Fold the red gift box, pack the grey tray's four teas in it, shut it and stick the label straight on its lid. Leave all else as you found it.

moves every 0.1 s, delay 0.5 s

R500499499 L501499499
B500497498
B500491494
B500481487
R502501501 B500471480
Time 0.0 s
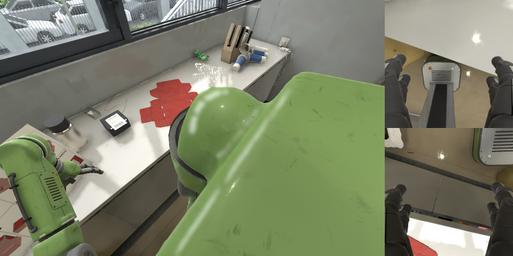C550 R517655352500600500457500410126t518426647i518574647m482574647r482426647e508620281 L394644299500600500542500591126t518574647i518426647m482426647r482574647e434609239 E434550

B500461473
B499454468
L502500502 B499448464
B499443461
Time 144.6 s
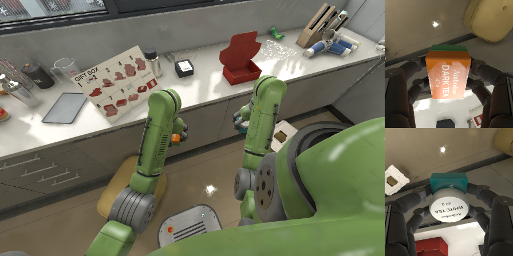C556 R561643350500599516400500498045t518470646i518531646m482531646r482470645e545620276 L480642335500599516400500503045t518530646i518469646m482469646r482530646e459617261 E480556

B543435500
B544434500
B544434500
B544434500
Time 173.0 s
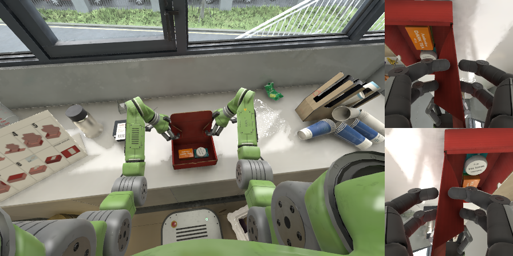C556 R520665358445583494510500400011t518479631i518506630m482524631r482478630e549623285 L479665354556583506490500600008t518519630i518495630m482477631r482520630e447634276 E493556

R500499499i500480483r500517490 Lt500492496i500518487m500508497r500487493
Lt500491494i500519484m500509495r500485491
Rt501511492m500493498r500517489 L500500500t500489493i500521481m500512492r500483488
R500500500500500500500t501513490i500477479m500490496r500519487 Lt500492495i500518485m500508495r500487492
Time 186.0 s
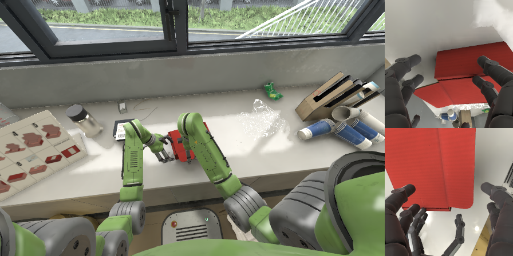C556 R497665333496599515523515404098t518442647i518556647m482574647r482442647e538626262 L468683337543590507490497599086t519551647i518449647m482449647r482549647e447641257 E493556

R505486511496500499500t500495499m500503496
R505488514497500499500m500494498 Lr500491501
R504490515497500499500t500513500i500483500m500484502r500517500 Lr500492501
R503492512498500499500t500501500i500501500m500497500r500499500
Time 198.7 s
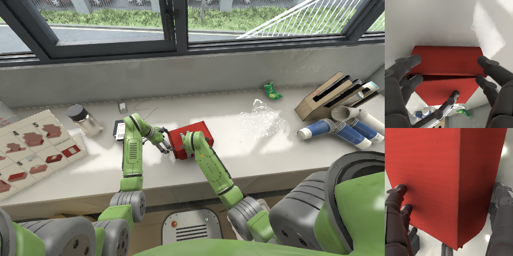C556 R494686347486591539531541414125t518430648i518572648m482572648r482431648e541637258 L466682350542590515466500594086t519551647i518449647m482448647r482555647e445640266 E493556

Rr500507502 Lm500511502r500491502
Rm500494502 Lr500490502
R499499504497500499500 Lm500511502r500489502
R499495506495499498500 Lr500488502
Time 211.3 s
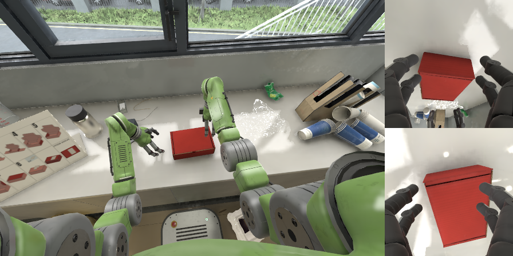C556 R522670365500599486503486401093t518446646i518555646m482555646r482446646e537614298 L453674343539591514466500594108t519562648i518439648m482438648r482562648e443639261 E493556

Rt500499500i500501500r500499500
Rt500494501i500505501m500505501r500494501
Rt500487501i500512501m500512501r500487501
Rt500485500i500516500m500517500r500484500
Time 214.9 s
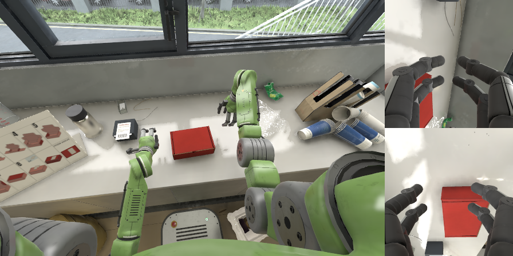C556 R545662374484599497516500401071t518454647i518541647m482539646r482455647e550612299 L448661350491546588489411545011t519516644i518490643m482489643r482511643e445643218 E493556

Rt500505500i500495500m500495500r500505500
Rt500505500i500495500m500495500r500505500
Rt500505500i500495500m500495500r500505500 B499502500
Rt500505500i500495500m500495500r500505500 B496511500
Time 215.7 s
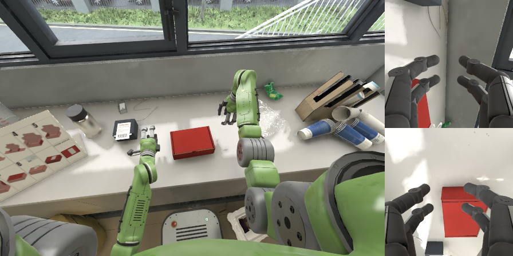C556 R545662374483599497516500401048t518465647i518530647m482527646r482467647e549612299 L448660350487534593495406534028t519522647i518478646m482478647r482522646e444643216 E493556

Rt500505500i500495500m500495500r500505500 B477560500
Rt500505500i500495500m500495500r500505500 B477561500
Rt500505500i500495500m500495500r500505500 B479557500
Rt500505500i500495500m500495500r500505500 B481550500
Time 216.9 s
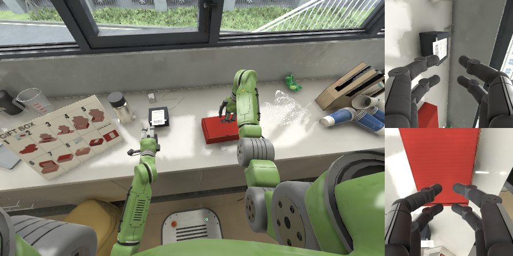C556 R546662374484599497516500401012t518484647i518512647m482510647r482484647e552612301 L449660351487534593495406534028t519522647i518478646m482478647r482522646e447643217 E493556

Rt500505500r500506500
Rt500506498i500491496m500491496r500509496
Rt500516492i500477487m500477487r500523487
Rt500508496i500486494m500487494r500513494
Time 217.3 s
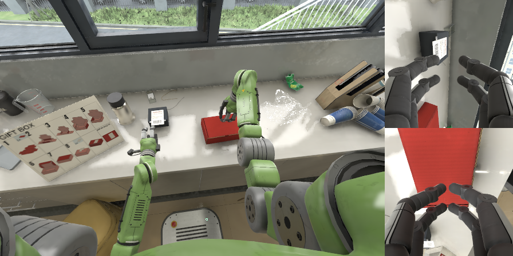C556 R544663374483598497516500401000t518490647i518507647m482505647r482490647e548612299 L447660350487535593496406534028t519522647i518478646m482478647r482522646e443642215 E493556

Rt500503498i500494497m500494497r500506497
Ri500495498m500495498r500505498 L501503501
Rt500503498 L503512508
Rt500503498m500495497r500505497 L505522515
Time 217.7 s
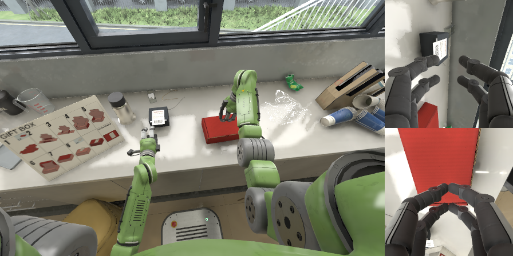C556 R545662374483599497516500401000t518494647i518505647m482504647r482494647e550612300 L448660351487534593495406534028t519522647i518478646m482478647r482522646e445643216 E493556

L506526519
L506527520
Ri500495498m500496498 L505526521500501500500
Rr500505498 L503525521
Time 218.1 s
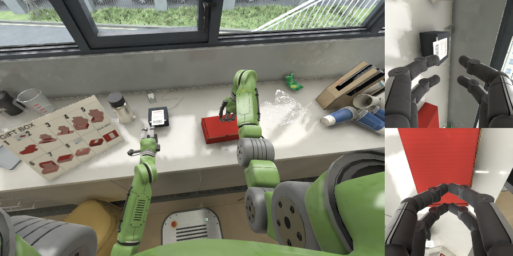C556 R545662374483599497516500401000t518493647i518505647m482505647r482493647e550612299 L448662352487534593495406534028t519522647i518478646m482478647r482522646e444643217 E493556

Rt500503499i500496498 L500524521
L498520520
L498512511
L499503503
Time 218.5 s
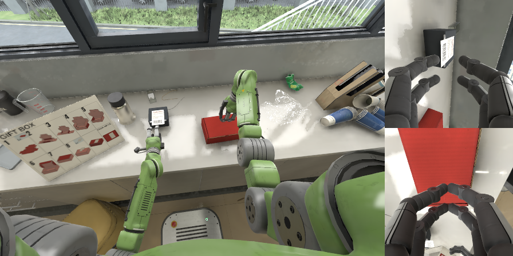C556 R545662374483599497516500401000t518492646i518505647m482505646r482493646e550612299 L451673360487534593496406534028t519522647i518478646m482478647r482522646e446645226 E493556

Ri500496498
Rm500496498r500504498
hold
hold
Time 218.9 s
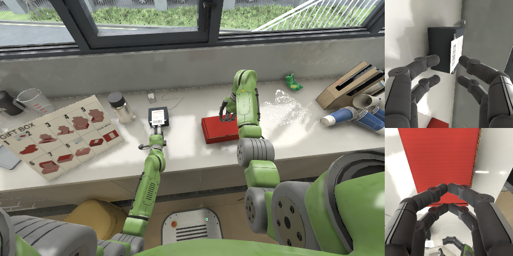C556 R545662374483599497516500401000t518492646i518505647m482505646r482493646e550612299 L450681368488534593496406534028t519522647i518478646m482478647r482522646e447646234 E493556

hold
Rt500502498 L499499499
hold
hold
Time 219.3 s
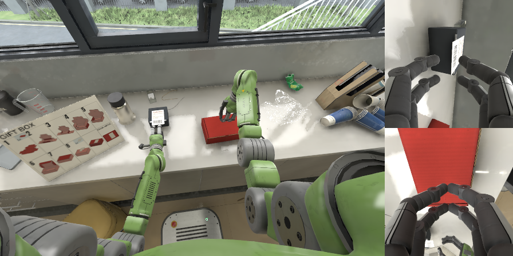C556 R545662374483599497516500401000t518492646i518505647m482505646r482493646e550612299 L450681368488534593496406534028t519522647i518478646m482478647r482522646e447646234 E493556

Rm500497498
Rt500503499 Lt500499500i500501500m500501500r500499500
L499501504
L498502512
L498503517
L498504518t500498500m500501500
Ri500497498 L497503519i500501500m500502500r500499500
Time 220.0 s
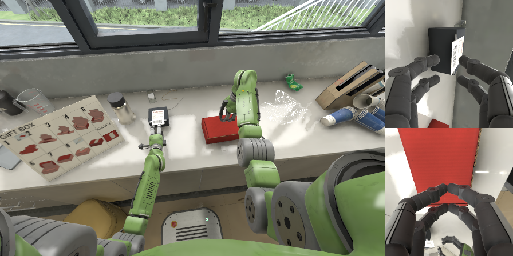C556 R545662374483599497516500401000t518492646i518505646m482506646r482493646e550612299 L450681368488534593496406534028t519522647i518478646m482478647r482522646e447646234 E493556

L497501521t500491497i500512496m500513496r500487496
L498500516t500498500i500503500m500503500r500497500
Lt500494498i500507498m500507498r500493498
Lt500503501i500497502m500496502r500503502
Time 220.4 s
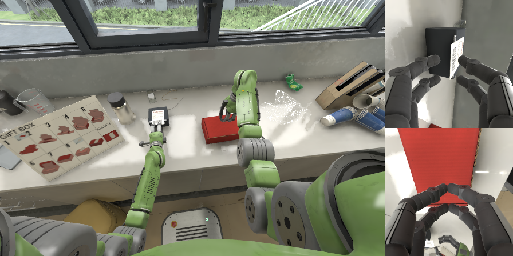C556 R545662374483599497516500401000t518492646i518505646m482506646r482493646e550612299 L450682374488534593496406534026t519521647i518479646m482479647r482522646e448646240 E493556

Rt500502499 Lt500501500m500498501
Lt500498501i500501501m500502501r500499501
L499499499t500497501i500503501r500496501
Rr500503498 Lt500496500i500504500m500504500
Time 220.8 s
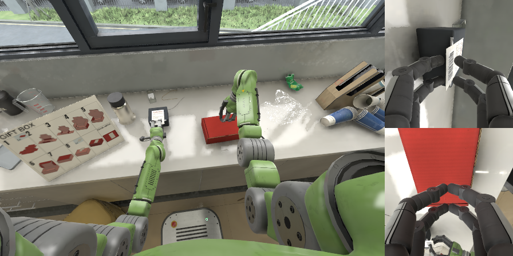C556 R545662374483599497516500401000t518492646i518505646m482506646r482493646e550612299 L449683381488534593496406534015t519516646i518484645m482485645r482515645e449646247 E493556

Lt500496500i500504500m500504500r500495500
Lt500495500i500505500m500504500r500494500
Lt500496500m500504500r500494500
Rt500497501i500504501m500505501r500496501 Lt500496500i500505500m500505500r500495500
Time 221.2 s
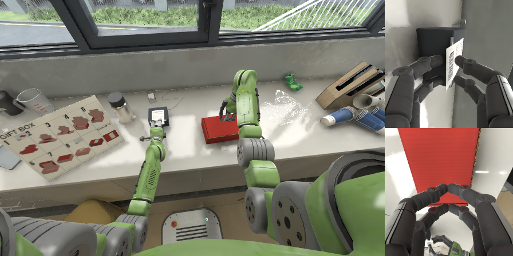C556 R545662374483599497516500401000t518492646i518505646m482506646r482493646e550612299 L449683381488534593496406534013t519514646i518485646m482486646r482515646e449646247 E493556

Rt500500501i500502501m500502501r500499501 Lt500495500i500505500m500505500r500495500
Ri500501501 Li500505500r500499499
Rt500502500m500499500 Lt500492496i500513494m500513494r500485493
Rt500503500i500498500m500498500r500502500 Lt500480487i500531480m500531480r500468479
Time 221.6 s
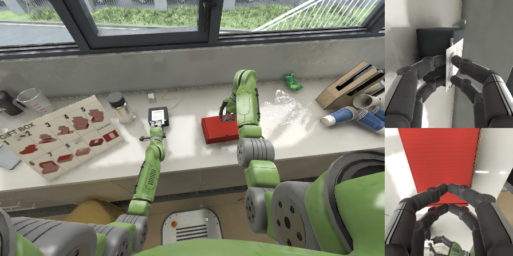C556 R545662374483599497516500401000t518492646i518505646m482505646r482492645e550612299 L449683381488534593496406534003t519509646i518490647m482491646r482509647e449646247 E493556

Rt500503500r500503500 Lt500469477i500543464m500543464r500456463
Rt500508496i500487493m500489494r500512494 Lt500469477i500543463m500543463r500456462
Rt500521487i500468479m500470481r500530481 L501496495i500542464r500457463
Rt500522486i500467478m500470480r500530480 L501489491r500457464
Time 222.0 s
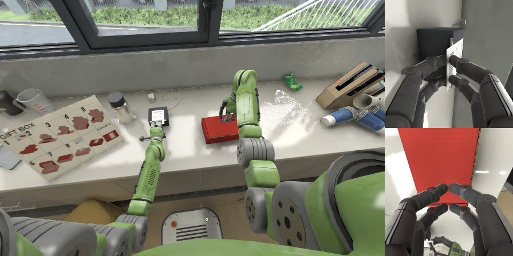C556 R545662374483599497516500401000t518492647i518507647m482508646r482491646e550612299 L449683381488534593496406534000t519506647i518493647m482493647r482507647e449646247 E493556

Rt500514492i500478487m500480488r500520488 L502484486
Rt500506496i500488494m500490495r500510495 L502480486t500471479
Rt500499500i500497499m500500499r500500499 L501481489
Rt500499499i500498499 L501480493
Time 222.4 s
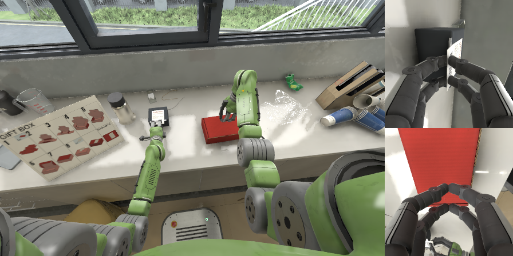C556 R545662374483599497516500401000t518495646i518505646m482505645r482494645e550612299 L449682381488534593496406534000t519504645i518494646m482495646r482504645e449646247 E493556

Rm500499499 L501479495
L500479495
L500478495
Rr500502500 L500479495
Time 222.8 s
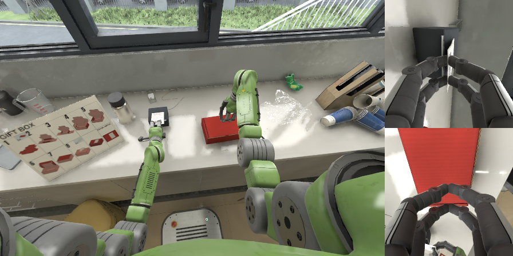C556 R545662374483599497516500401000t518493646i518505646m482505645r482494645e550612299 L449675376488535593496406534000t519504645i518495645m482495645r482504645e448646241 E493556

L500484496
hold
L500498499
Lr500458465
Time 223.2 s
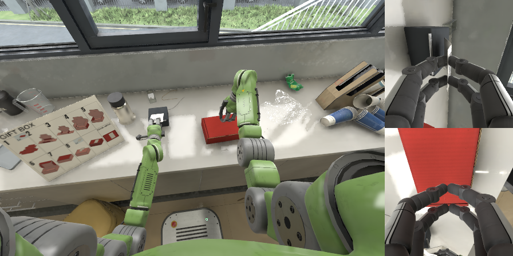C556 R545662374483599497516500401000t518492645i518505646m482506645r482493645e550612299 L450667374488535593496406534000t519504645i518495645m482495645r482504645e448646239 E493556

Rt500502500m500497500
Ri500497499r500503499 B499496500
Rt500503499m500497499 B497486500
B494473500
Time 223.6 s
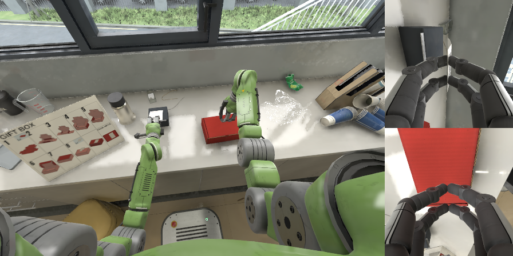C556 R545662374483599497516500401000t518492645i518505646m482506645r482493645e550612299 L450663373488534593496406534000t519504645i518495645m482495645r482504645e448646238 E493556

B491461500
B488452499
Rm500497499 B486445499
B486441499
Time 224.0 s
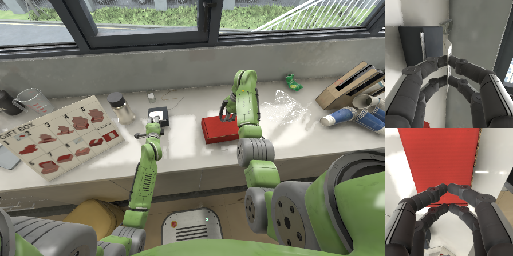C556 R546662374484599497516500401000t518492646i518505646m482506646r482493646e552612299 L451663373488535593495406534000t519504645i518495645m482495645r482504645e450645238 E493556

B486441500
B487445500
B488451500
B491459499
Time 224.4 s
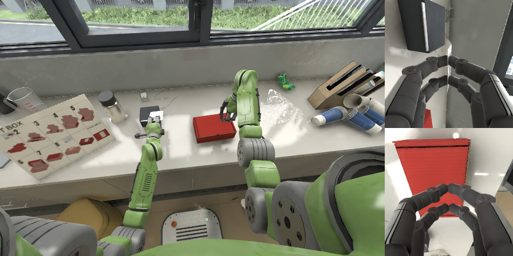C556 R546662373483599497516500401000t518492645i518505646m482506645r482493646e550612299 L450663373488534593496406534000t519504645i518495645m482495645r482504645e448645238 E493556

B493471499
B496483500
hold
Rr500504499
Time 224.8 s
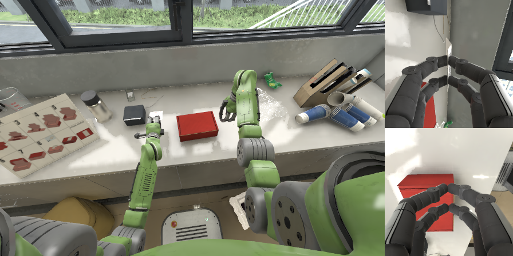C556 R544662374483598497516500401000t518492645i518505646m482506645r482493646e548612299 L449663373488534593496406534000t519504645i518495645m482495645r482504645e447646239 E493556

hold
hold
hold
Rm500496499 Li500542463m500543463r500458466
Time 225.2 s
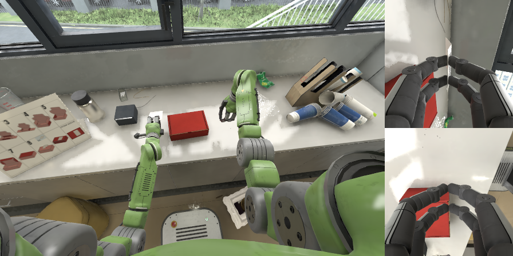C556 R543662374483598497517500401000t518492645i518505646m482506645r482493646e547612300 L448663374488534593496406534000t519504645i518495645m482495645r482504645e445646239 E493556

hold
hold
hold
hold
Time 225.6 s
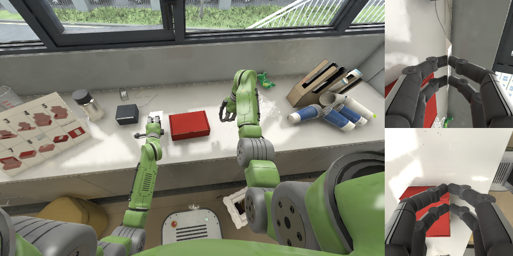C556 R545662374483599497516500401000t518492645i518505646m482506646r482493646e551612299 L450663373488534593495406534000t519504645i518495645m482495645r482504645e449645238 E493556

R485501508503500498500 L524499499
R473502518505500497500 L550498499500499500500
R465503524507500497500 L563498499500498500500
R465503524507501497500 L563498499500498500500
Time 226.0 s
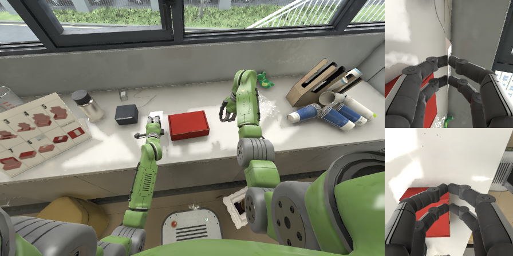C556 R545662374483599497516500401000t518492645i518505646m482506646r482493646e549612299 L450663373488534593496406534000t519504645i518495645m482495645r482504645e447646238 E493556

R464504524508501496500 L562498499
R464503523508500496500 L560500500500499500500
R463503523508500497500 L551511504500499500500
R464502523508501497500 L540521507
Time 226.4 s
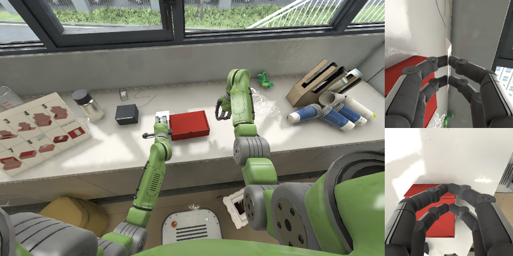C556 R536663380487599502517504401000t518492645i518505646m482506646r482493646e545612303 L466662373486534593495406534000t519504645i518495645m482495645r482504645e449645242 E493556

R464503523508501497500 L522518505
R466503522507500497500 L508507502
R477501514505500498500
hold
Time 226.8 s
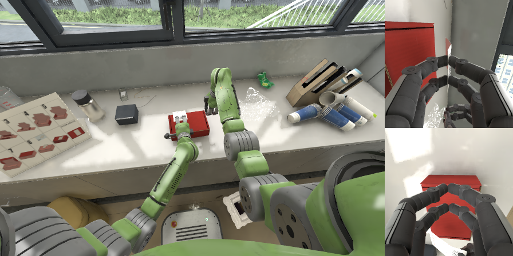C556 R522665391492599511517513402000t518492645i518505646m482506646r482493646e538612307 L490664373484534593495406533000t519504645i518495645m482495645r482504645e456644251 E493556

hold
hold
L500499499
Lm500543462r500459467
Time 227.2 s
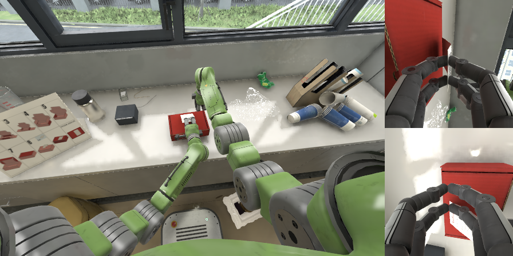C556 R510666400496598519517520403000t518492645i518505646m482506646r482493646e530608312 L495669375484534593495406534000t519504645i518495645m482495645r482504645e460643254 E493556

hold
R500500499
hold
R500499499
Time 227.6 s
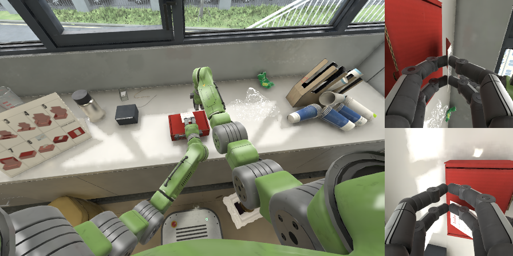C556 R510666400496598520517521404000t518492645i518505646m482506646r482493646e530608312 L495668375484534593495406534000t519504645i518495645m482495645r482504645e459644254 E493556

hold
Rm500497498
R492502497 L501503499
R479507494 L503508500
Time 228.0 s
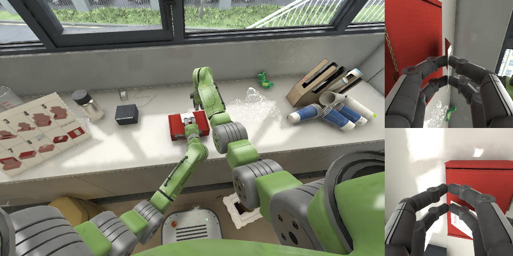C556 R510667400496598520517521404000t518492645i518505646m482506646r482493646e531608312 L495668375484534593495406534000t519504645i518495645m482495645r482504645e460644254 E493556

R468511491m500497499 L503512501
R465512491500501499500 L501515500500500499500
R469516492 L500513499
R477523493
R487524495
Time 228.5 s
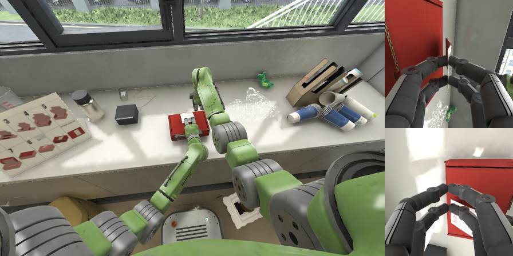C556 R506668399496598520517521404000t518492645i518505646m482506646r482493646e529608312 L496670375484534593495406534000t519504645i518495645m482495645r482504645e460643255 E493556

R495517498
R500510499
R501506499
R501506498
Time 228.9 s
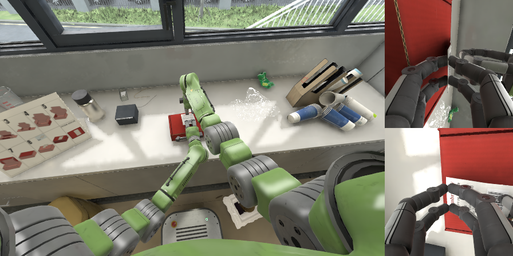C556 R494675397498598520516520403000t518492645i518505646m482506646r482493646e523608312 L497675375485534593494406534000t519504645i518495645m482495645r482504645e461643255 E493556

Rm500497499
hold
R501505498500500500500r500503498
hold
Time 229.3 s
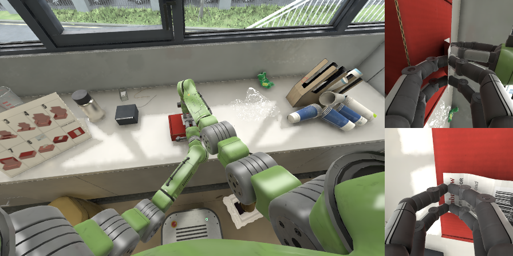C556 R493680397497598520516521403000t518492645i518505646m482506645r482493646e522609312 L496675375485534593494406534000t519504645i518495645m482495645r482504645e461643255 E493556

hold
Rr500503499 L500498498t500484491i500525485m500525485r500476487
Rt500502499 Lt500500499i500501500m500501500r500499500
Lt500501500i500499500m500499500r500501500
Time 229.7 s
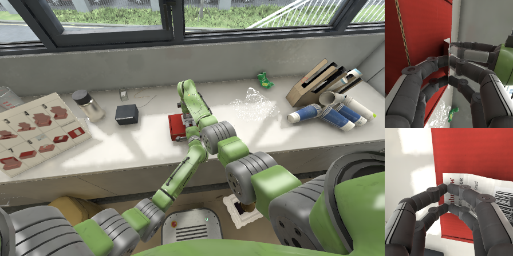C556 R493681397497598521516521403000t518492646i518505645m482505645r482493646e522609312 L496675376485535593494406534000t519504645i518495645m482495645r482504645e461643256 E493556

L500499498t500501500i500499500m500499500
Lt500501499i500499499m500498499r500501499
Ri500499500 Lt500502499i500498499m500498499r500502499
Lt500509500i500491500m500491500r500510500
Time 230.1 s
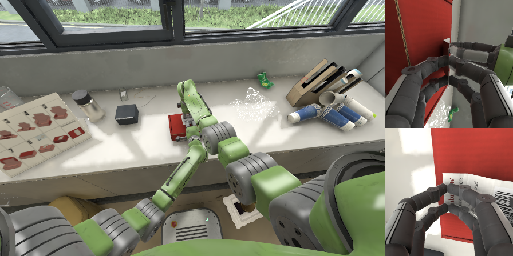C556 R493681397497598521516521404000t518492646i518504645m482505645r482492646e522609312 L496675376485535593494406534000t519506645i518494645m482495646r482505646e461643256 E493556

Lt500511501i500489501m500488500r500511501
Lt500508501i500492501m500488500
Lt500503501m500490501
Rt500502499 Lt500501501
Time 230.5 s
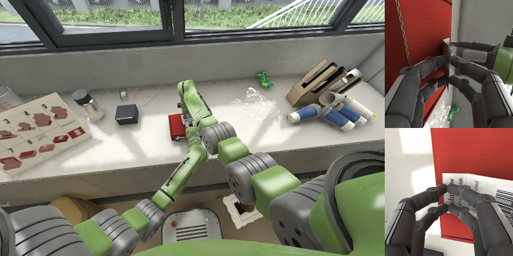C556 R493681397497598521516521404000t518491646i518504645m482505645r482492646e522609312 L496675375485534593494406534000t519508645i518492645m482491646r482507646e461643256 E493556

L500500499r500501500
hold
L500500498m500497501
Rm500499500
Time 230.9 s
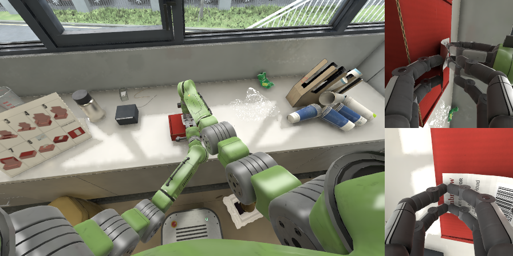C556 R493681397497598521516521404000t518491646i518504645m482505645r482492646e522609313 L496674376485534593494406534020t519518646i518482646m482481645r482517646e461643256 E493556

L500499499
L501499495m500498501
L502499489m500499501
L503499485m500501500
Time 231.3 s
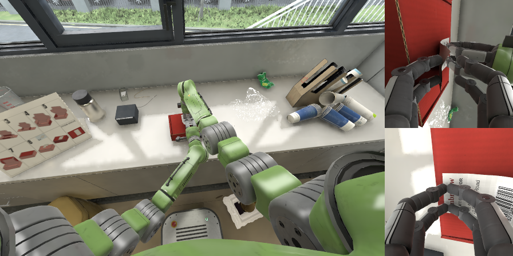C556 R493681397497598521516521404000t518491645i518504645m482505645r482492646e522609313 L496674375485534593494406534021t519519647i518482646m482479646r482518647e460643256 E493556

L504499481m500503499
L504497474m500503498
L503494466m500503498
Rt500502499 L497492463m500503499
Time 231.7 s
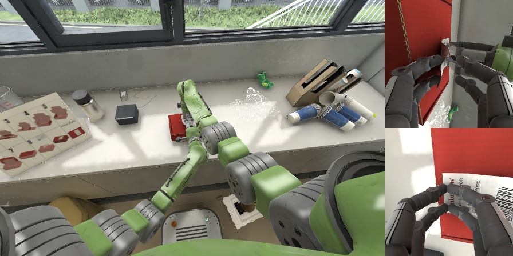C556 R493681397497598521516521403000t518491645i518504645m482505645r482492646e522609312 L496674374484534593494406534021t519519647i518482646m482477649r482518647e460644254 E493556

Rm500499500 L488490463m500502499
L481489465
Rt500502499 L478488466
L482490475
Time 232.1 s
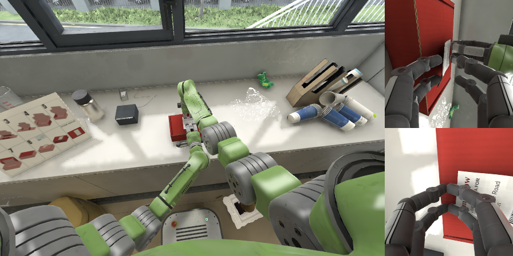C556 R493681397497598521516521404000t518491646i518504645m482504645r482492646e522609312 L498673364485534593494406534021t519519647i518482646m482480647r482518647e456645248 E493556

L491495487
hold
Rr500503498
Rm500500499 Lm500500501
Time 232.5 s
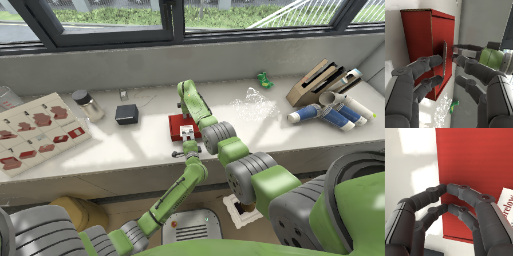C556 R493681397497598521516521404000t518491645i518504645m482504645r482492646e522609313 L491669350485535593494406534021t519519647i518482646m482482646r482518647e446646237 E493556

Rm500500499
Rm500500499r500503499 Lm500499501
Rt500502499i500501500m500499500
hold
